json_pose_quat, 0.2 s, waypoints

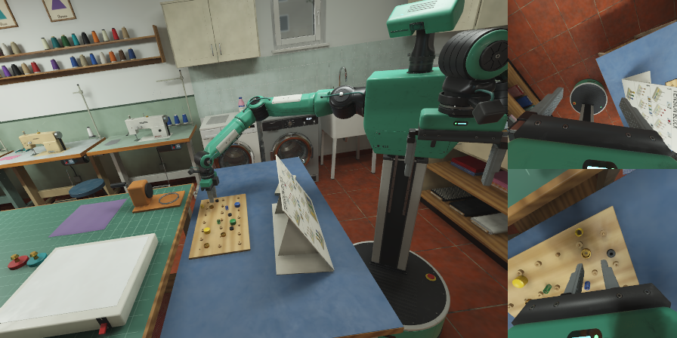R 403 -790 882, 0 1 -100, -94 -33 0, 33. L 610 50 1253, 0 0 -100, 0 -100 0, 110. Base. Camera 1142 -34 1511, -75 -50 -44, -50 86 -12
{"right": {"position": [0.403, -0.790, 0.882], "rotation": [0.005, -0.817, 0.577, 0.004], "gripper": 0.033}, "left": {"position": [0.610, 0.050, 1.253], "rotation": [0.001, -1.000, 0.000, 0.001], "gripper": 0.110}, "base": [0.000, 0.000, 0.000]}

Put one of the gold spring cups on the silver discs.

{"right": {"position": [0.419, -0.802, 0.870], "rotation": [-0.002, -0.818, 0.575, 0.000]}, "left": {"rotation": [0.001, -1.000, 0.000, 0.000]}}
